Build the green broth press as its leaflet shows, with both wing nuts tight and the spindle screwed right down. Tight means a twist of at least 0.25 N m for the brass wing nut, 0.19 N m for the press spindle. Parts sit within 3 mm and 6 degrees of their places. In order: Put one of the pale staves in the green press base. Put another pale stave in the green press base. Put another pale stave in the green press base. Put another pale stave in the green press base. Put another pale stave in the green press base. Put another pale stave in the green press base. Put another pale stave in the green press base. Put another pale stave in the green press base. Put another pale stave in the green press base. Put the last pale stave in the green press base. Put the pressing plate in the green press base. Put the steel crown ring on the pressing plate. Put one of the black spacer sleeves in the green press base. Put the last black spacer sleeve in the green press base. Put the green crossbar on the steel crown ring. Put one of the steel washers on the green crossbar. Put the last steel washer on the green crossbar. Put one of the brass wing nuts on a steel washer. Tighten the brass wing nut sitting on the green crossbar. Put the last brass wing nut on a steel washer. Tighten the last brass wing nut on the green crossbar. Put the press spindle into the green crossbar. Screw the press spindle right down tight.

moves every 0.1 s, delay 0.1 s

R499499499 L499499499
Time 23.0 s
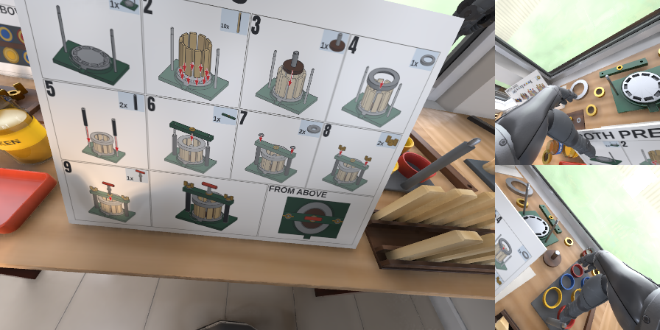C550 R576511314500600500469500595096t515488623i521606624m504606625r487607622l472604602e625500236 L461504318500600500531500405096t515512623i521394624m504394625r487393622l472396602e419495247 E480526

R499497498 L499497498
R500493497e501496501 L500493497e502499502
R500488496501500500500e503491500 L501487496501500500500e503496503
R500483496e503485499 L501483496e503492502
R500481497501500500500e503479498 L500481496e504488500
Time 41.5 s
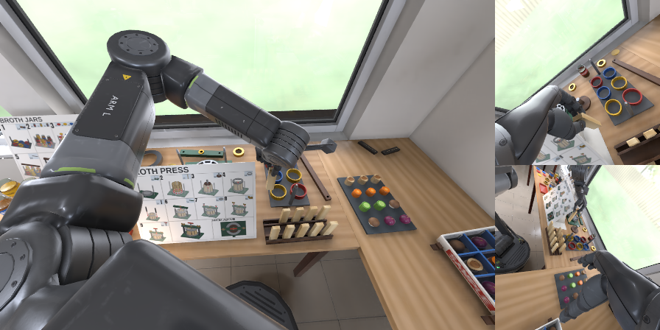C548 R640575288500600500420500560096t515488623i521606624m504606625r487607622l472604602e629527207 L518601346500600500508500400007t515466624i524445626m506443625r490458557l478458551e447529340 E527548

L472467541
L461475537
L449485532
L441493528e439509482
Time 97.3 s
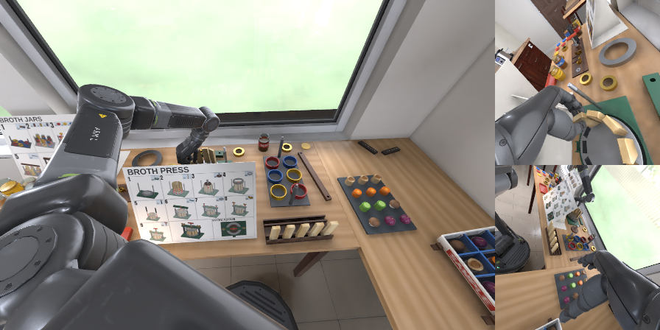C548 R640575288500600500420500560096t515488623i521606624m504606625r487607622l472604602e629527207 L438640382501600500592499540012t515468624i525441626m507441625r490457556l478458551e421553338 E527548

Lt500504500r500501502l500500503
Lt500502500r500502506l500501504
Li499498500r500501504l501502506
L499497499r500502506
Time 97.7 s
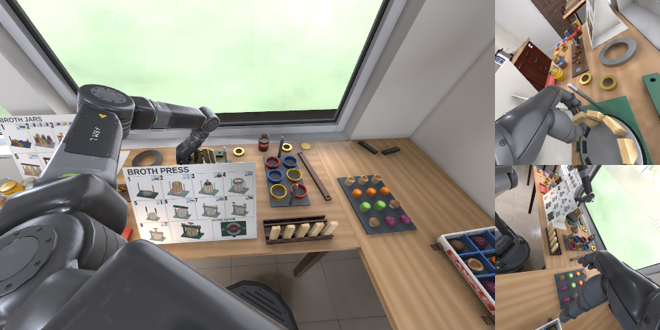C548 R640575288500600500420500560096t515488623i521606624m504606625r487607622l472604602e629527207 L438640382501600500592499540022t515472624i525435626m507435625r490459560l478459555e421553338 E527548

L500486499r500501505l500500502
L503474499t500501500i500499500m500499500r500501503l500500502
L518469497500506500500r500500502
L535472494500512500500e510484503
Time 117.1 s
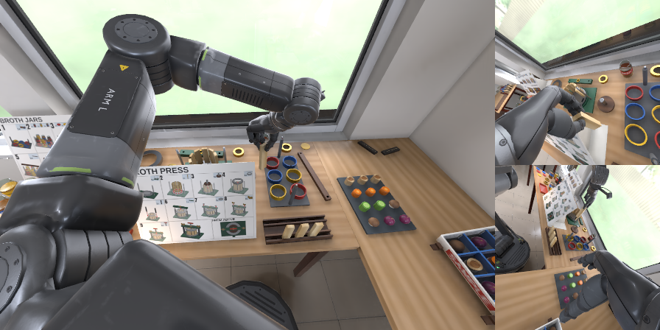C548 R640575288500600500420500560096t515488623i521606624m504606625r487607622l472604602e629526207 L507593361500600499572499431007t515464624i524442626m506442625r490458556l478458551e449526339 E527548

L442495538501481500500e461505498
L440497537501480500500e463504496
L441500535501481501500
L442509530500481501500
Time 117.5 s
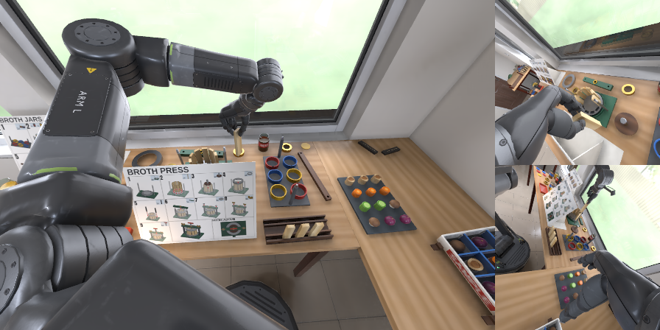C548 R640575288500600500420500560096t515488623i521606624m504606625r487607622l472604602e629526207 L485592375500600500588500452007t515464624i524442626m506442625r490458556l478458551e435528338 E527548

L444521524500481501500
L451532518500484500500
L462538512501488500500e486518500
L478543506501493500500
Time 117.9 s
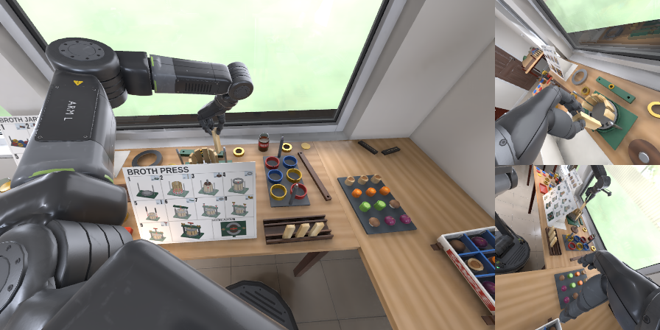C548 R640574288500600500420500560096t515488623i521606624m504606625r487607622l472604602e629526207 L466603383500600499596500472007t515464624i524442626m506442625r490458556l478458551e426535337 E527548

L491544502
L498547499500499500500
L500545499
L499541499
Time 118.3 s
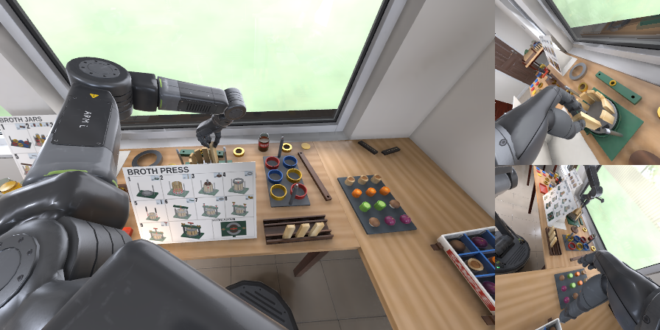C548 R640575288500600500420500560096t515488623i521606624m504606625r487607622l472604602e629526207 L464622384500600499597500475007t515464624i524442626m506442625r490458556l478458551e427544339 E527548

L499534499
L499524499
L500515499t501486496i498509497m500506498r500499500
L499507499
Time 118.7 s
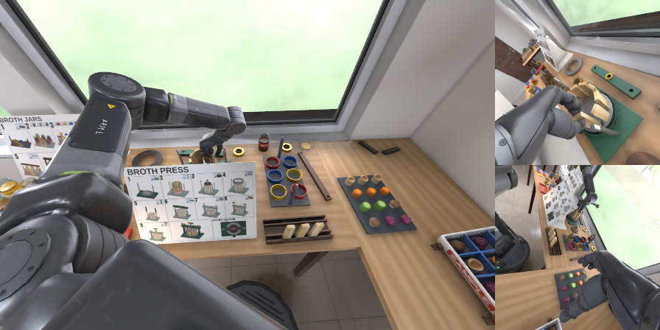C548 R640574288500600500420500560096t515488623i521606624m504606625r487607622l472604602e629526207 L464633384500600499597500475007t515464624i523442626m506442625r490457556l478458551e430549340 E527548

hold
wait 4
L499498500
hold
hold
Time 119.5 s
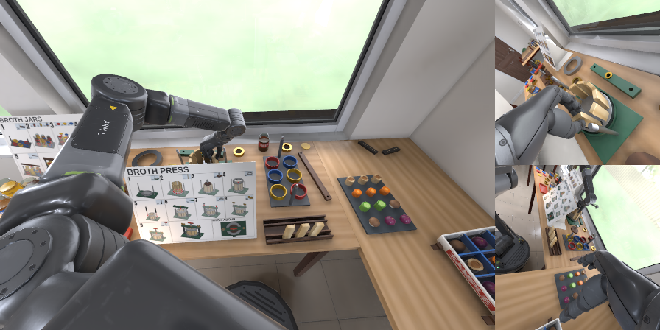C548 R640575288500600500420500560096t515488623i521606624m504606625r487607622l472604602e629526207 L464633384500600499597500475007t515464624i523443626m506442625r490457556l478458551e430549340 E527548

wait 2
L499500499500499501500
L499502499
L499504500501498502500
L500505500501498502500
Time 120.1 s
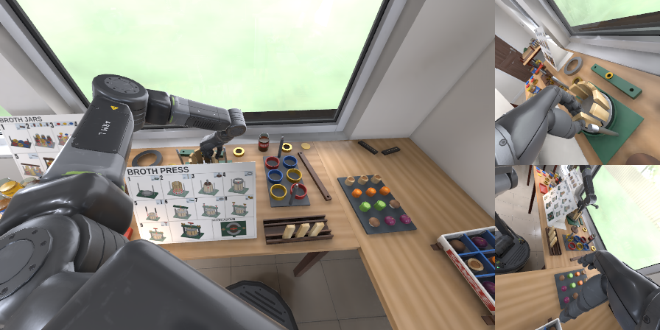C548 R640575288500600500420500560096t515488623i521606624m504606625r487607622l472604602e629526207 L464634384499600499597501476007t515464624i523443626m506442625r490457556l478458551e431550341 E527548

L500505499
L499505499
L498505499
L499506500
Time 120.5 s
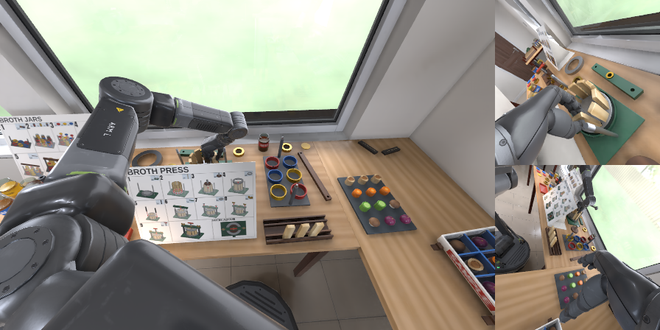C548 R640575288500600500420500560096t515488623i521606624m504606625r487607622l472604602e629526207 L464636384497600500597503478007t515464624i523443626m506442625r490457556l478458551e432552341 E527548

L499506500
L499505500
L499504499
L500504499
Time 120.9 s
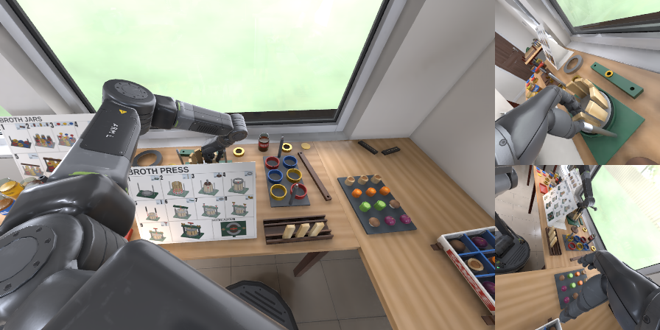C548 R640575288500600500420500560096t515488623i521606624m504606625r487607622l472604602e629526207 L464639384497600500597503478007t515464624i523443626m506442625r490457556l478458551e433553341 E527548

L500503499
hold
L499500499
hold
hold
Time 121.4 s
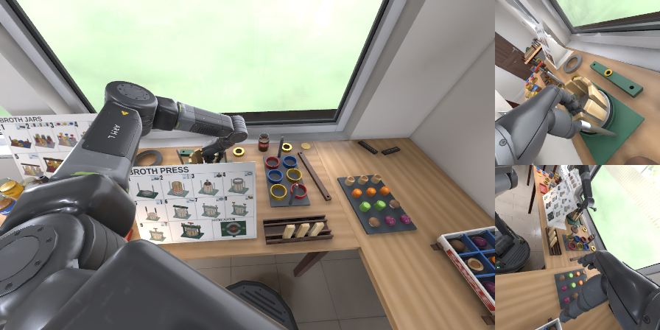C548 R640575288500600500420500560096t515488623i521606624m504606625r487607622l472604602e629526207 L464640384497600500597503478008t515465625i523442626m506441625r490457556l478458551e433553341 E527548

Lt501493498i499504498m500503498
Lt499500500i500501500m500501500
Lt500501500i500499500m500499500
Lt500501500i500498500m500498500
L499500500t500502500i500498500m500497500
Lt500502500i500497500m500497500
Lt501505500i500494500m500495500r500502504l501502502
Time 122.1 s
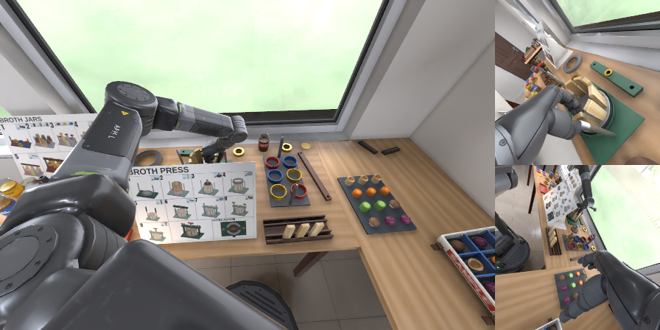C548 R640575288500600500420500560096t515488623i521606624m504606625r487607622l472604602e629526207 L464640384497600500597503478014t514468625i523440626m506438626r490457556l478458551e433554341 E527548

Lr500501503l500501503
L499499499r500502507l501502506
Li501499500r500501505l500501504
Lr500500504
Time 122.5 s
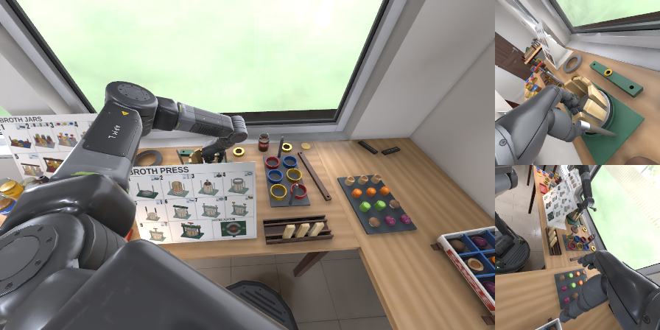C548 R640575288500600500420500560096t515488623i521606624m504606625r487607622l472604602e629526207 L464640384497600500597503478022t515472625i523435626m506435625r490459562l478460556e433554341 E527548

Lr500500502l500500502
L499495500r500500502
L499487500
L500474499r500500501l501500501e495485499
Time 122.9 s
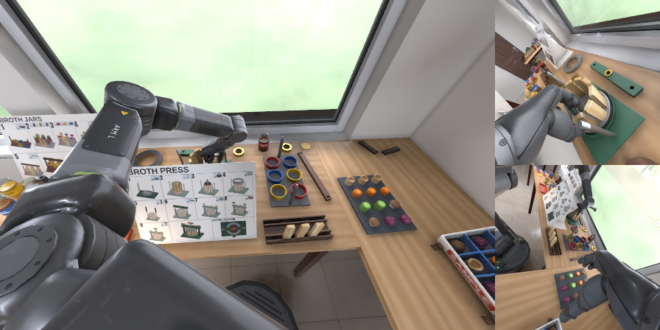C548 R640575288500600500420500560096t515488623i521606624m504606625r487607622l472604602e629526207 L464638384497600500597503478022t515472625i524435626m506434625r490459565l478460558e432553341 E527548

L502459498r500501501e492477497
L510453494500503500500t500501500i500499500m500499500e494475497
L523454488500508500500l500501501e502478499
L539463482500514500500e512481501
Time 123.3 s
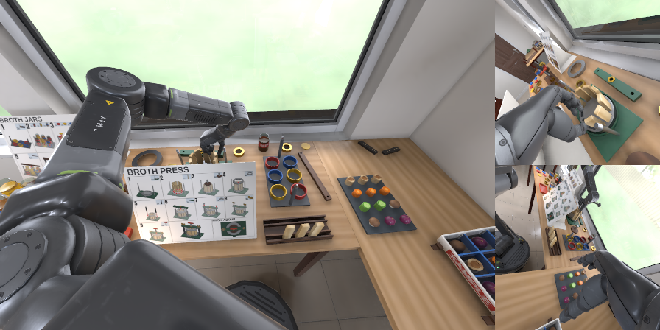C548 R640575288500600500420500560096t515488623i521606624m504606625r487607622l472604602e629526207 L468622382498600501596503473024t515472625i524434626m506434625r490460566l479461559e431544340 E527548

L552469476500518500500e523483503
L559473472500520500500e531485504
L561474471500521500500e535484503
L561476471500521500500e539486502
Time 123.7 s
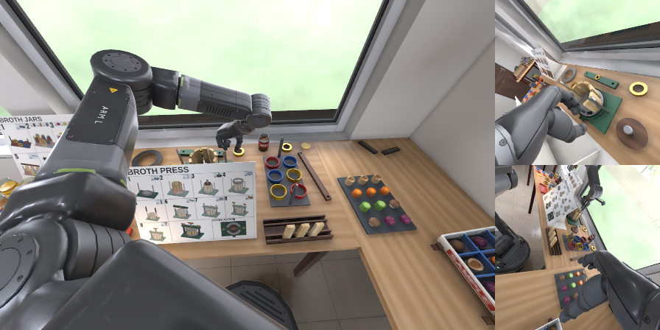C548 R640575288500600500420500560096t515488623i521606624m504606625r487607622l472604602e629526207 L490611372498600502586503449024t515473625i524434626m506434626r490460566l478461560e441538342 E527548

L561476471500522500500e540486500
L557482467499522500500e541488498
L553492462499522499500
L545506456499521499500
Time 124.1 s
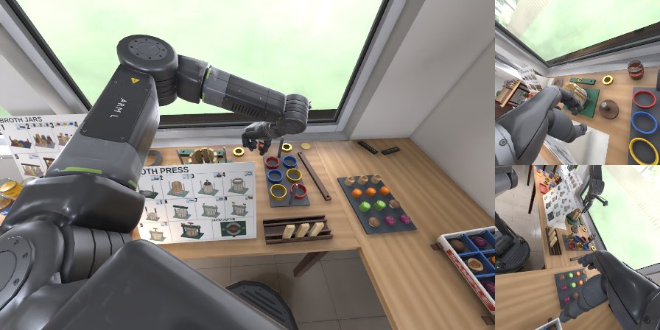C548 R640575288500600500420500560096t515488623i521606624m504606625r487607622l472604602e629526207 L513604360498600502568503426024t515473625i524434626m506434626r490460566l478461560e456533341 E527548

L537519450500521499500
L529530446500521499500e535513497
L522537443499521499500e533518497
L518539444499521499500e534520495
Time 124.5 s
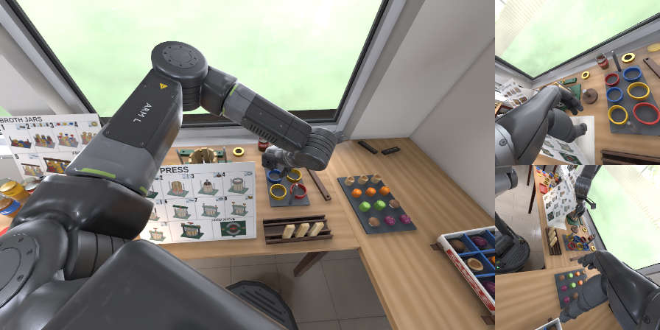C548 R640575288500600500420500560096t515488623i521606624m504606625r487607622l472604602e629526207 L526615340499600502544503410024t515473625i524434626m506434626r490460566l478461560e470538340 E527548

L516541443498521499500e534524494
L514538447498520499500e536525490
L513534452499518500500
L509527463499514500500
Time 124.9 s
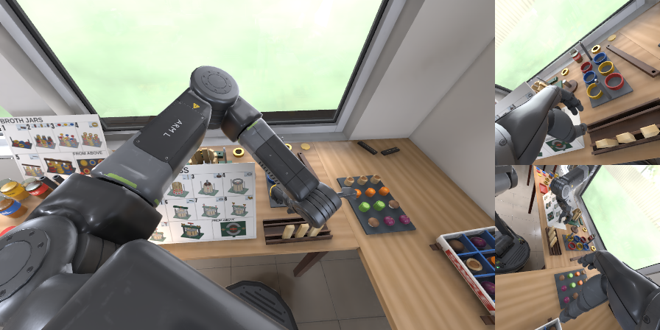C548 R640575288500600500420500560096t515488623i521606624m504606625r487607622l472604602e629527208 L533631319499600501518501402024t515473625i524434626m506434626r490460566l478461560e483547337 E527548

L506518473499510499500
L502509486499505499500e506515497
L500503494
L499501499500501500500
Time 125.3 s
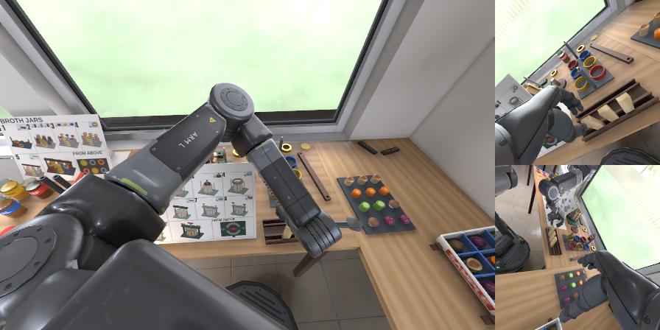C548 R640575288500600500420500560096t515488623i521606624m504606625r487607622l472604602e629526208 L535636311500600500509500400024t515473625i524434626m506434626r490460566l478461560e487553336 E527548

L499499500
hold
hold
L499503500
L499508500
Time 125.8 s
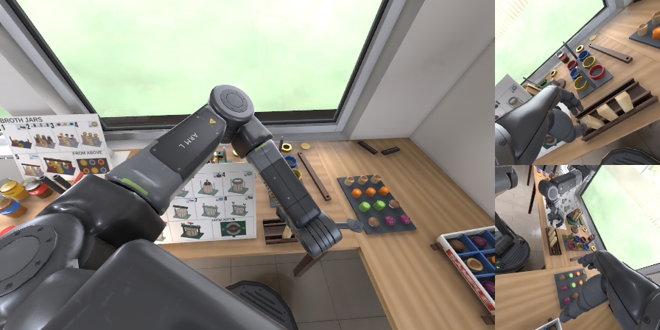C548 R640575288500600500420500560096t515488623i521606624m504606625r487607622l472604602e629526208 L535636311500600500508500400024t515473625i524434626m506434626r490460566l478461560e487553336 E527548

L499514499e500518499
L499517499500499499500e497524500
L499515499e497521500
L499510500t500496500i500504500m500503500e499513499
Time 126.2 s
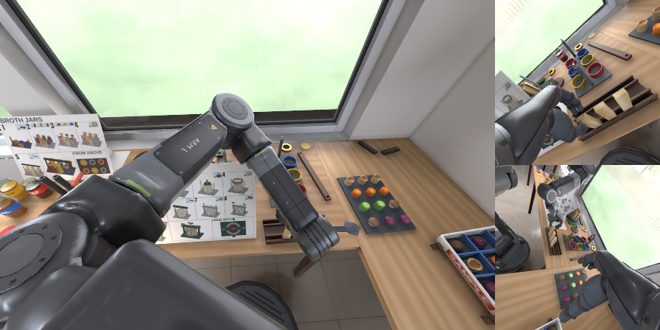C548 R640575288500600500420500560096t515488623i521606624m504606625r487607622l472604602e629526208 L535642311500600500509500400024t515473625i524434626m506434626r490460566l478461560e487560335 E527548

L499504500t500494500i500507500m500505500
Lt500494500i500507500m500505500
Lt500494500i500507500m500506500
Lt500495500i500507500m500506500
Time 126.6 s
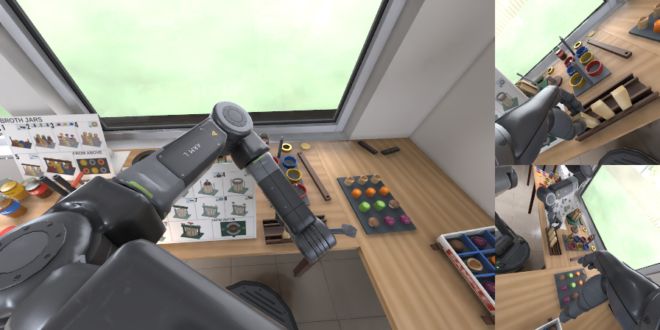C548 R640575288500600500420500560096t515488623i521606624m504606625r487607622l472604602e629526208 L535644311500600500509500400012t515467625i524440626m506439626r490460566l478461560e487562335 E527548

Lt500499500i500504500m500506500
Lt500495498i499504498m500502499
Lt501489496i498505497m500502497r500499498l500499499
Lt502483494i498507497m500504497r500500497l501500497
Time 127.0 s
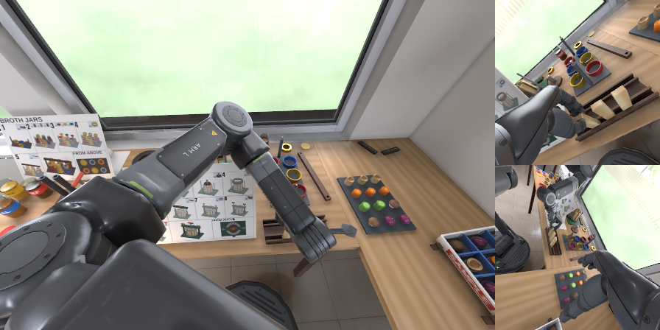C548 R640575288500600500420500560096t515488623i521606624m504606625r487607622l472604602e629526208 L535644311500600500509500400009t515467625i524444626m506442626r490460566l478461560e487562335 E527548

Lt502483494i498508497m499506497r500500497l501499497
Li498509497r500500497
L498495499t501485495r500500497l501499498
L498489499r500500497l500500498
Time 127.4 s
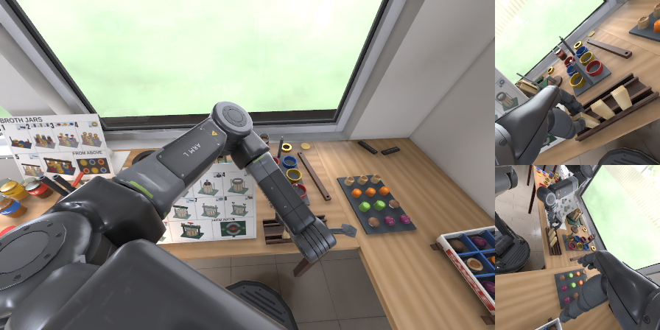C548 R640575288500600500420500560096t515488623i521606624m504606625r487607622l472604602e629526208 L535644311500600500509500400007t515464624i524443626m506442625r490460562l479460556e486562335 E527548

L499477500
L498467503500502500500t502485495r500499497l500500498
L495457516500512500500e478462511
L490454530500523500500r500499497l500499498
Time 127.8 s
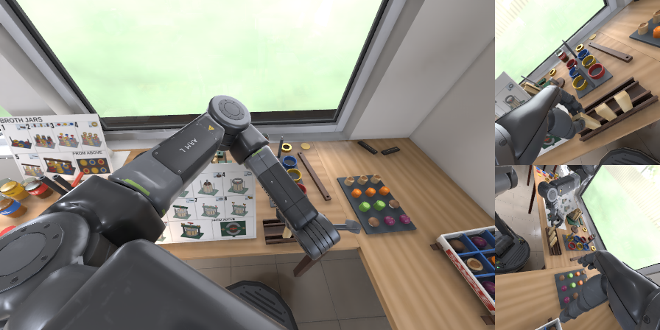C548 R640575288500600500420500560096t515488623i521606624m504606625r487607622l472604602e629527208 L535634312500600500507500400007t514464624i524443626m506442625r490459559l479460554e482553338 E527548

L485454543500532500500
L483454550500537500500e416452511
L483456552500539500500r500499499l500499499e411461502
L484457550500539500500e415469493
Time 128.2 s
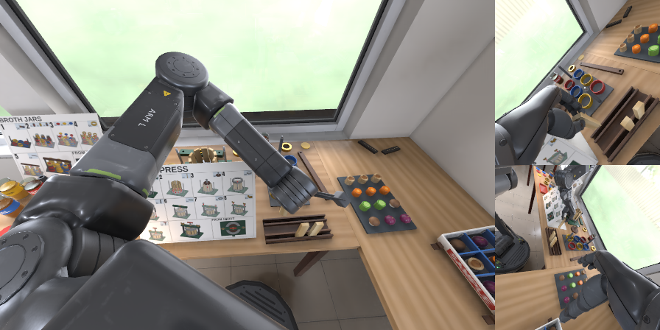C548 R640574288500600500420500560096t515488623i521606624m504606625r487607622l472604602e629526207 L530616329500600500464500407007t514464624i524443626m506442625r490459557l478459552e452534342 E527548

L482462546500537500500e424480487
L481465542500534500500r499499499e440481483
L479471536500531500500e453486483
L477477531500529499500e461492484
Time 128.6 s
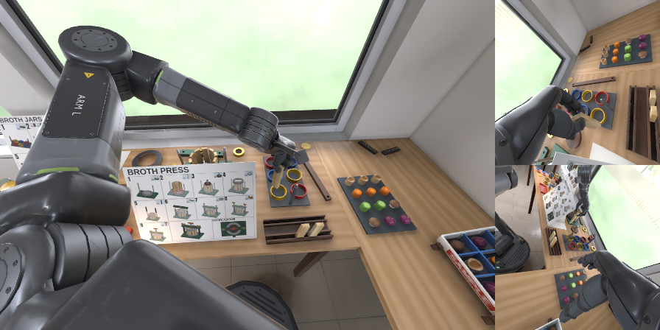C548 R640575288500600500420500560096t515488623i521606624m504606625r487607622l472604602e629526207 L523602347499600499424499435007t514464624i524443626m506442625r490458556l478458551e428527336 E527548

L474483527500527499500e464503487
L471486525501526499500e466519491
L465489522501527500500e466533493
L460492520500528500500e469539493
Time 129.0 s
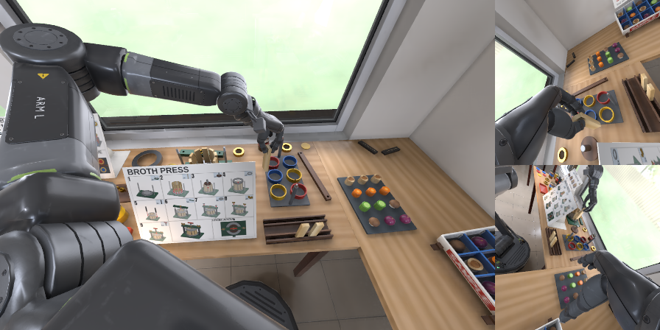C548 R640575288500600500420500560096t515488623i521606624m504606625r487607622l472604602e629526208 L513595358500600500406500466007t514464624i524443626m506442625r490457556l478458551e414533332 E527548

L454494521500530500500e474537492
L446494523500534500500e481532493
L440495524500537500500e488523495
L437495525500540500500
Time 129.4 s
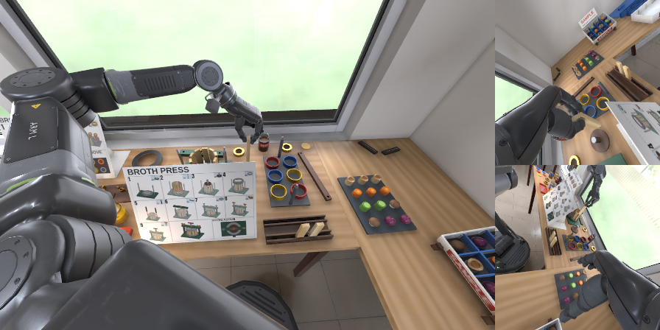C548 R640575288500600500420500560096t515488623i521606624m504606625r487607622l472604602e629526207 L494593367500600500400500507007t514464624i524443626m506442625r490457556l478458551e406545329 E527548

L437501523500540500500
L439512518500540500500
L445524512500538501500
L456534507500532501500e511508507
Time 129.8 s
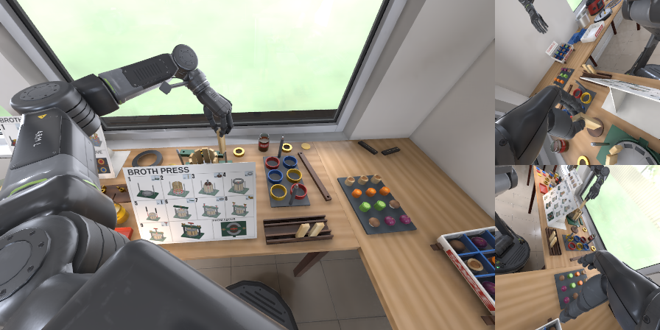C548 R640575288500600500420500560096t515488623i521606624m504606625r487607622l472604602e629526207 L470595375502600500418501557007t514464624i524443626m506442625r490457556l478458551e408550330 E527548

L469541503500523502500
L483545500500513502500
L494547499
L499548499
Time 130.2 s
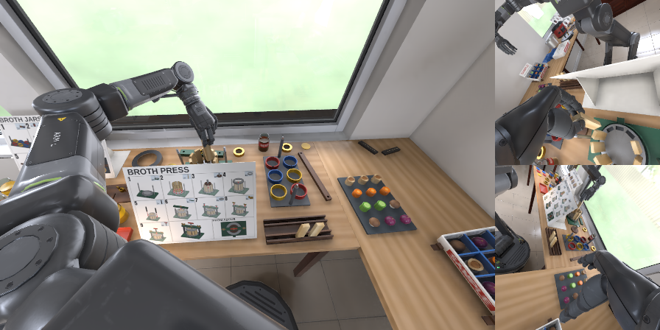C548 R640575288500600500420500560096t515488623i521606624m504606625r487607622l472604602e629526207 L459612377501600499436501577007t514464624i524443626m506442625r490457556l478458551e411555332 E527548

L500545499
L500539499e507511502
L500531499501500500500
L499520499
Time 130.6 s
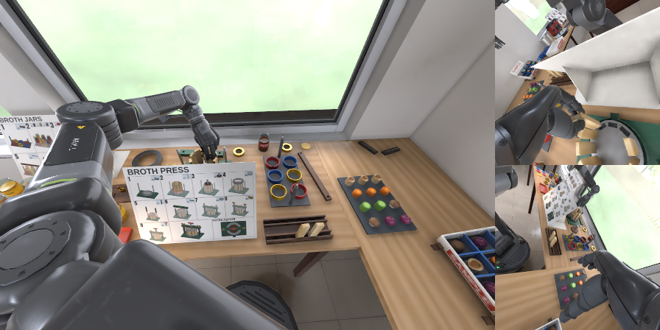C548 R640575288500600500420500560096t515488623i521606624m504606625r487607622l472604602e629526207 L459629377500600499436501577007t514464624i524443626m506442625r490457556l478458551e414560333 E527548

L499512498
hold
L500500499
hold
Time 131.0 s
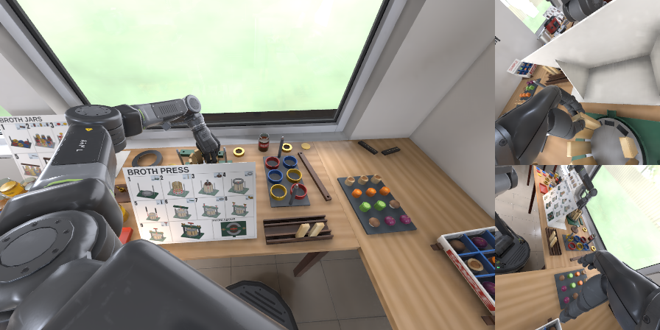C548 R640575288500600500420500560096t515488623i521606624m504606625r487607622l472604602e629526207 L459634377500600500436500577007t514464624i524443626m506442625r490457556l478458551e414562334 E527548

hold
L500499499
L500500499499498500500
L500502499498497500500
L500504499498496500500
L499505499499496500500
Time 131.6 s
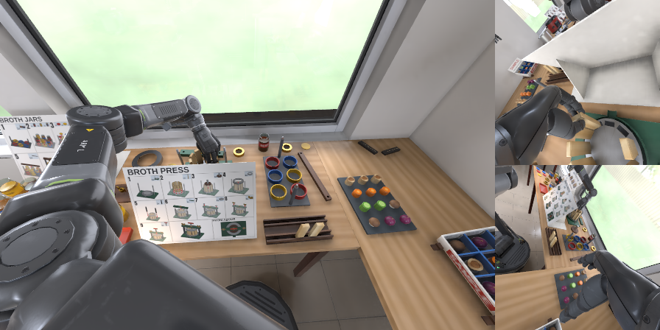C548 R640575288500600500420500560096t515488623i521606624m504606625r487607622l472604602e629526207 L459634376500600498434502575007t514464624i524443626m506442625r490457556l478458551e415562334 E527548

L499505499
L499505499
L500505499
L500505499
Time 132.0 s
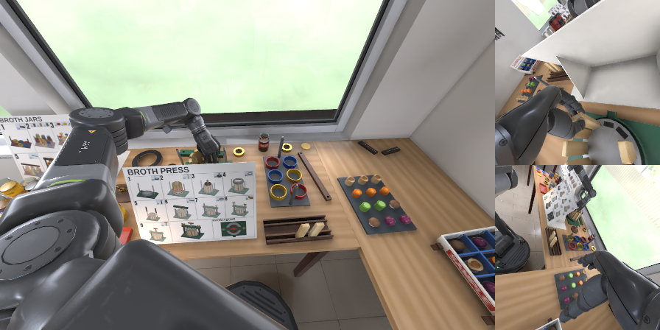C548 R640575288500600500420500560096t515488623i521606624m504606625r487607622l472604602e629526207 L459637376500600497432502573007t514464624i524443626m506442625r490457556l478458551e415564334 E527548

L500505499
L499505499
L499504499
L499503499
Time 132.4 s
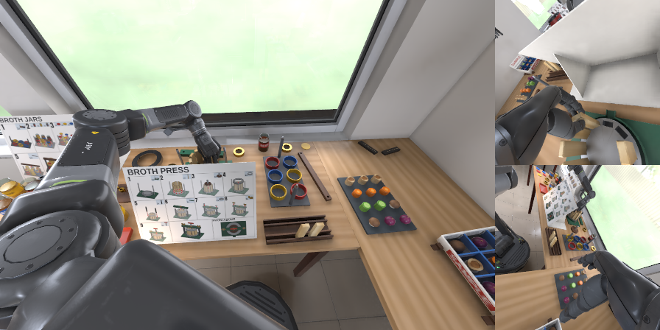C548 R640575288500600500420500560096t515488623i521606624m504606625r487607622l472604602e629526207 L459639376500600498432502573007t514464624i524443626m506442625r490457556l478458551e416565334 E527548

L500502499
hold
hold
hold
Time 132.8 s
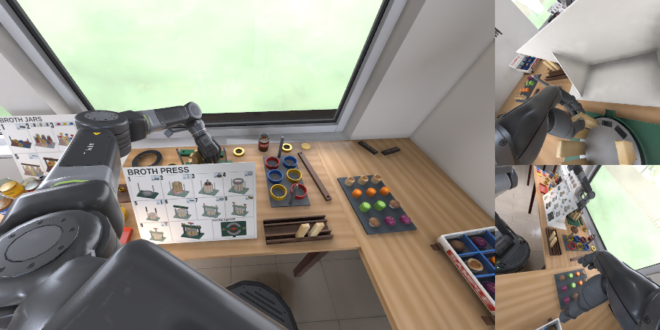C548 R640575288500600500420500560096t515488623i521606624m504606625r487607622l472604602e629526207 L459640376500600498432502573007t514464624i524443626m506442625r490457556l478458551e416565334 E527548

hold
hold
L500500499
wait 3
Lt501492498i499505498m500504499
Lt500499500i500501500m500501500
L499500499t500501500i500499500m500499500
Lt500501500i500498500m500498500
Lt500501500i500498500m500497500
Lt500502500i500497500m500497500
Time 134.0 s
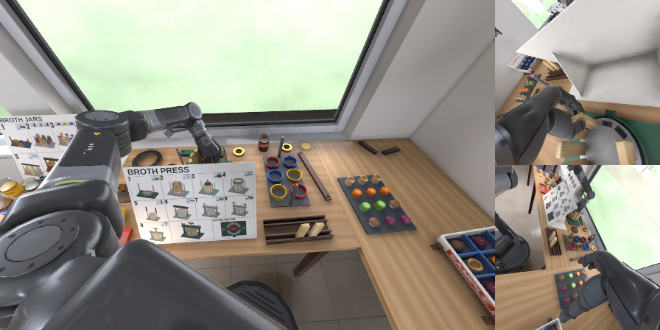C548 R640575288500600500420500560096t515488623i521606624m504606625r487607622l472604602e629526207 L459640376500600498432502573011t514467625i524441626m506440625r490457556l478458551e416565334 E527548

Lt500506500i500493500m500495500r500502502l500501501
Lt501505500r500502506l501502505
Lt501503500r500501505l500501503
Li500499500r500500503
